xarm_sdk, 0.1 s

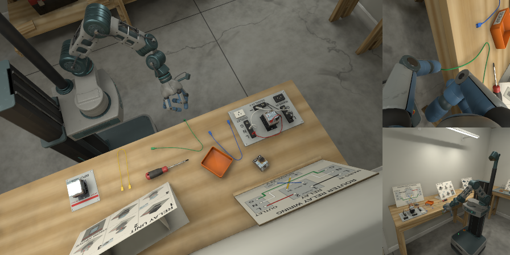R 438 -180 881, 12 -68 -72, -84 -46 29, 20, tips 0 -26 157, -24 0 98, 0 13 144, -126 0 136. Base. Camera 346 -740 1996, 8 38 -92, 92 -38 -7
arm.set_servo_cartesian([438.3, -180.0, 881.2, 157.8, -38.7, -46.8])
arm.set_gripper_position(105)
arm.move_thumb(0.0, -26.1, 157.3)
arm.move_index(-23.8, 0.0, 98.3)
arm.move_middle(0.0, 12.7, 144.5)
arm.move_ring(-126.2, 0.0, 135.7)
base.move(0.0, 0.0, 0.0)

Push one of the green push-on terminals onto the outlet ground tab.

arm.set_servo_cartesian([438.4, -182.1, 881.5, 145.3, -28.4, -25.2])
arm.set_gripper_position(111)
arm.move_thumb(0.0, -25.8, 157.3)
arm.move_index(-23.3, 0.0, 98.8)
arm.move_middle(0.0, 13.3, 145.8)
base.move(-0.1, 0.0, 0.0)
